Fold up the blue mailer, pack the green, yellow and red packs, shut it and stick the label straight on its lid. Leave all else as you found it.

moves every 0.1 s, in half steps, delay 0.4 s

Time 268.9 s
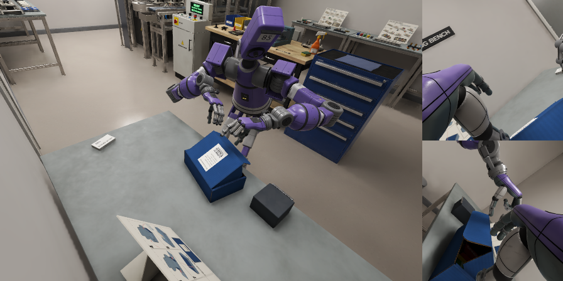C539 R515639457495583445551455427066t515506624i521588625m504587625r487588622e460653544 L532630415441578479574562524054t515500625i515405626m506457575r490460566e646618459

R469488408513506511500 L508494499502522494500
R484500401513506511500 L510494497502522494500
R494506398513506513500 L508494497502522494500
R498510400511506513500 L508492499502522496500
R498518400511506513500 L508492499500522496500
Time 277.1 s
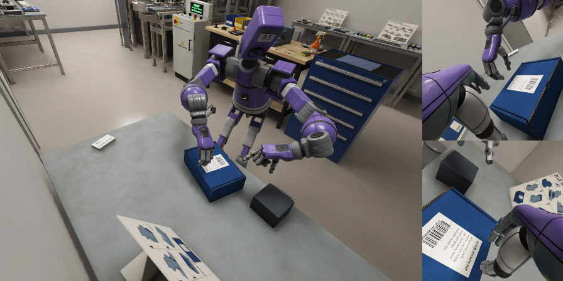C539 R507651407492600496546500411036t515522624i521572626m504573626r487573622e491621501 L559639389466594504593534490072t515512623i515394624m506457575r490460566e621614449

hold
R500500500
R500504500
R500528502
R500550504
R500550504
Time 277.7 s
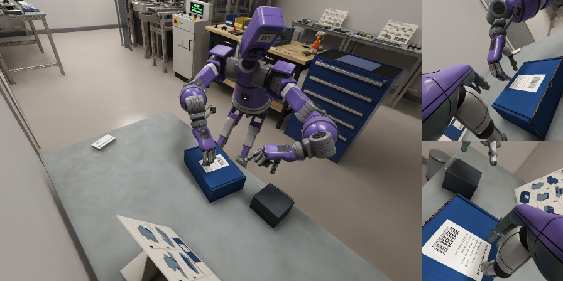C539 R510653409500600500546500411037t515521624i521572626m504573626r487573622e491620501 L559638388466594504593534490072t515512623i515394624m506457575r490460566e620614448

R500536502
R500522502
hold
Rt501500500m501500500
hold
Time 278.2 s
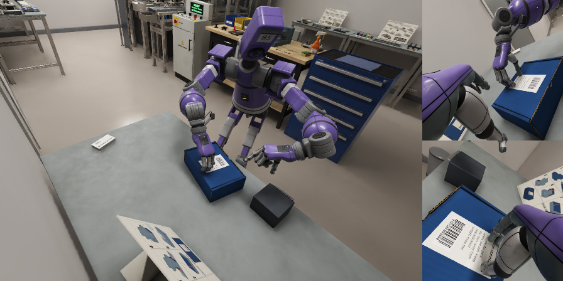C539 R510661409500600499546499411036t515521624i521572626m504572625r487573622e490626502 L559638388466594504593534490072t515512623i515394624m506457575r490460566e620614448

Ri501501499
hold
R500518500
R500502500t502500501
R504486504t501503500i500499500
R532482518t501509499i499496500m500498500
R557488532t499499500i500500501m499500500
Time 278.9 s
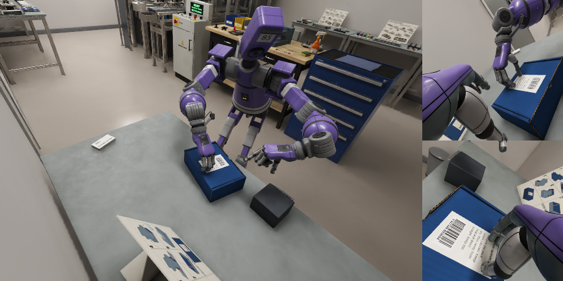C539 R510661409500600499546499411036t514521624i521573625m504573625r487573622e490626502 L559638389466594504593534490072t515512623i515394624m506457575r490460566e620614448

R544514525
R515532509m500501500
R500526500t500498500
R498512500
R498498500
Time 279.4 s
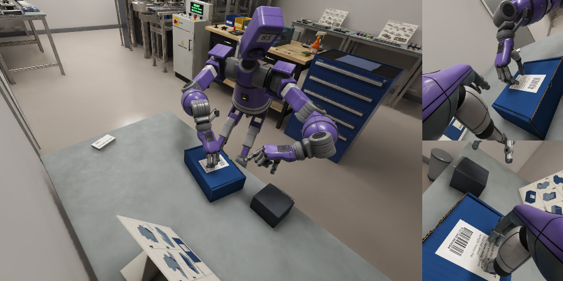C539 R516658413500600500546500411030t516526624i521571625m504572625r487573622e488628503 L559638388466594504593534490072t515512623i515394624m506457575r490460566e620614448

R504484502i499500500
R531480516
R557490532
R542514525e495516508
R515530509
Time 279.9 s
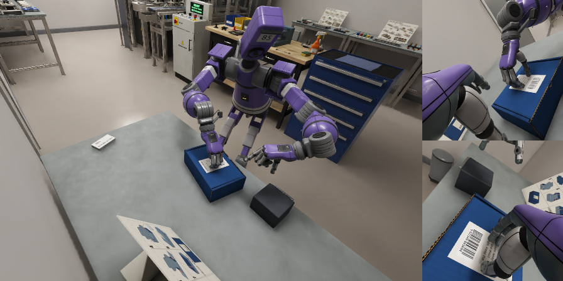C539 R518661414500600500546500411036t515521624i521573626m504573625r487573622e487630504 L559638388466594504593534490072t515512623i515394624m506457575r490460566e620614448

R500526500i501500500
hold
hold
R500512500
Ri500501500
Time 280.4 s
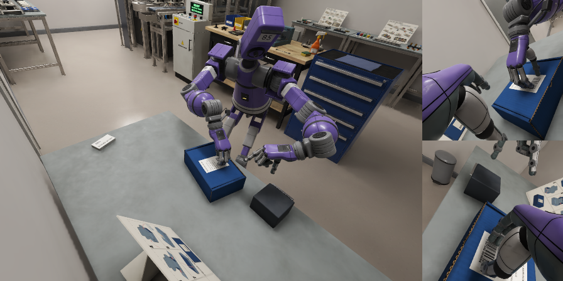C539 R526661419500600500546500411036t515521624i520572625m504572625r487573622e486633505 L559638388466594504593534490072t515512623i515394624m506457575r490460566e620614449

hold
R500508500
R500484500
R498456502t500497500i500505500m499504501r500503500
R488426521496508498500t500491500i500510500m500509500r500509500 L500500500
R476420546492518499500t500487500i500512500m500512500r500513500
R461432567490522497500t500490500
R454452580492520497500r500505500
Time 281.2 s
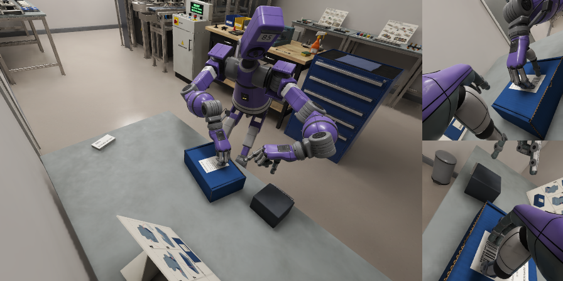C539 R526660419500600500546500411037t515521624i521573625m504573625r487573622e486632505 L559638388466594504593534490072t515512623i515394624m506457575r490460566e620614449

R453464588494520496500e429506562
R451468590494522496500
R451468592494522496500
R451468590494520498500
R449468592492520499500
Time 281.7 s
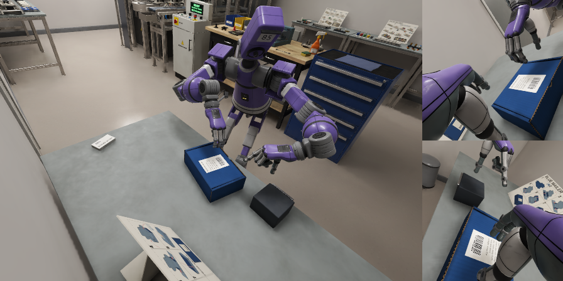C539 R519643432501600493533493406062t515509624i521585625m504585625r487586622e473631513 L559638388466594504593534490072t515512623i515394624m506457575r490460566e620614449

R455472584494520496500
R472482552498512498500
hold
R500500500
hold
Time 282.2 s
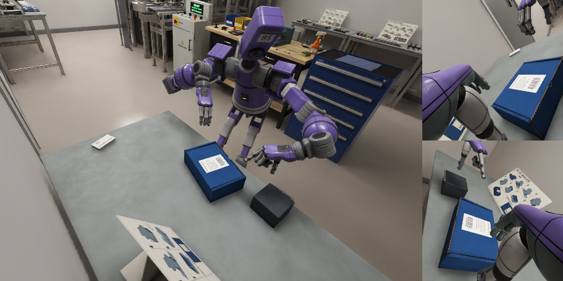C539 R505634456501599484513484402062t515508624i521585625m504585625r487586622e457632532 L559638388466594504593534490072t515512623i515394624m506457575r490460566e620614448

hold
hold
hold
hold
hold
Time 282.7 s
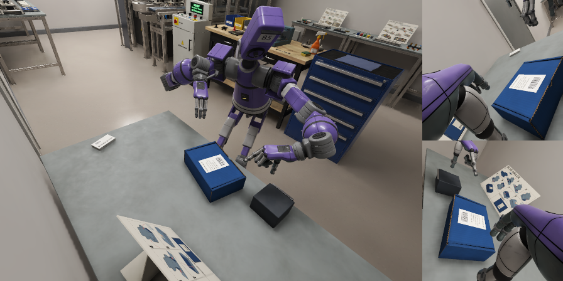C539 R502632462501598483508483402062t515508624i521585625m504585625r487586622e454631537 L559639388466594504593534490072t515512623i515394624m506457575r490460566e620614448

hold
hold
hold
hold
hold
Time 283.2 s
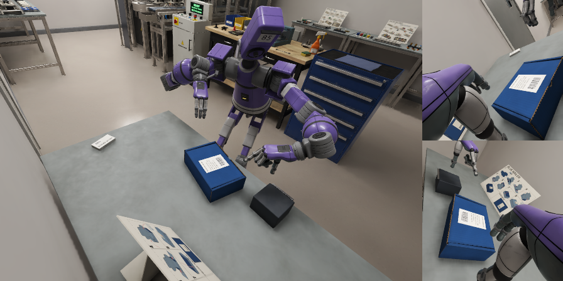C539 R502632463501599483508483402062t515508624i521585625m504585625r487586622e454631537 L559638388466594504593534490072t515512623i515394624m506457575r490460566e620614448

hold
hold
hold
hold
hold
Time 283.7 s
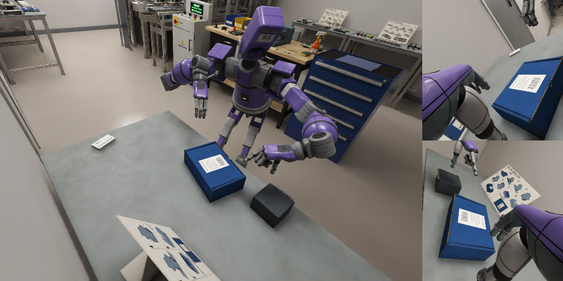C539 R502632463501599483508483402062t515508624i521585625m504585625r487586622e454631537 L559638388466594504593534490072t515512623i515394624m506457575r490460566e620614448

done
